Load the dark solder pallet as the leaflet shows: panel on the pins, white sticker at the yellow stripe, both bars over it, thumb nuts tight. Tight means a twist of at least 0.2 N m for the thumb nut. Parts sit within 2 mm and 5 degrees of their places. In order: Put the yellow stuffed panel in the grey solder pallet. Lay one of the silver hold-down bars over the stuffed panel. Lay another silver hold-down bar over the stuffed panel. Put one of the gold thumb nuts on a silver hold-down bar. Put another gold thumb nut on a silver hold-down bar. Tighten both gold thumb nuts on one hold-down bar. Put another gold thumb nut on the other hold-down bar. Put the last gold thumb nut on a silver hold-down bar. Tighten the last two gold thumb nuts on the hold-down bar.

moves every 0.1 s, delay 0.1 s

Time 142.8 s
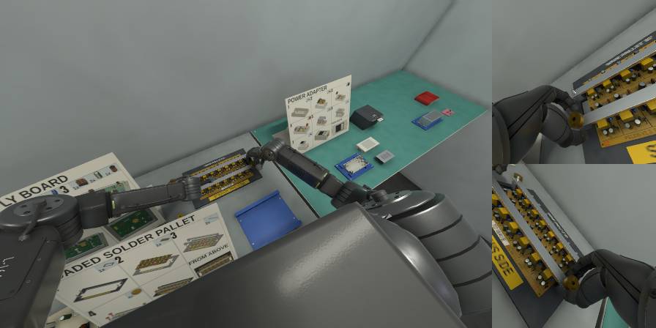C556 R507662361501600499430501572019t511524604i520555605m505556605r492533551l483533546e575610292 L440662325502600499570498428034t513484604i520438605m505438605r492466554l482467548e404580268

R500498499502574500500 L498496501500428503500l500500501e568466546
R499498498502572499500 L497494501500440503500e555477531
R499497499502569499500m500494498r500501499l500501499e413516478 L498495501500455502500e541488518
R499497499501559499500e408509477 L499496501500472502500e525494510
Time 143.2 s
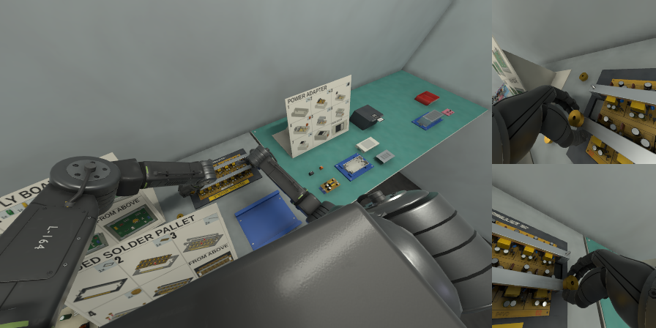C556 R507662361499600499509501600019t513523604i520555605m505555605r492533549l482533544e558621280 L440662325501600500600499501034t513484604i520438605m505438605r492466555l482467550e423570283

R501498497500546499500e415502479 L499498500500485501500
R501499495500529498500
Ri499494498r499501499l500501500e465496492
R501499496
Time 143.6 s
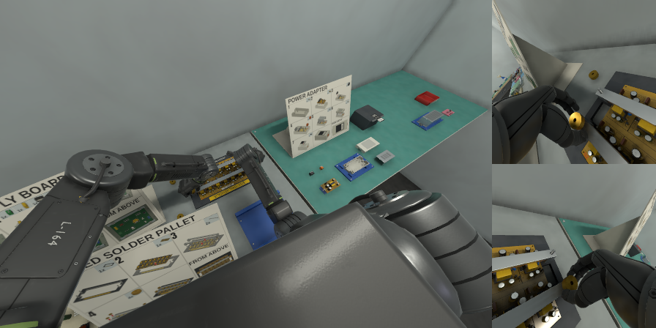C556 R508662361499600500553500585019t514523604i520555605m505555605r492534548l482534543e534623274 L440662325500600500598500519034t513484604i520438605m505438605r492466555l482467550e429569285

Rt501511497m500496498
R501499498500501500500t500509498i499495499m500497499r500501499l500501499
Rm500496499
Rt500511498i498494499
